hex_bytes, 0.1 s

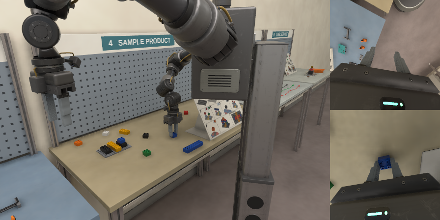R 35 552 1186, 0 100 0, 73 0 69, 31. L -275 195 526, 0 100 0, 83 0 -56, 54. Base. Camera 575, -1 32 95, 100 3 0

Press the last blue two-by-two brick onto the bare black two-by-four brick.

7FF800789800800800FFF800800800800800800836800800800
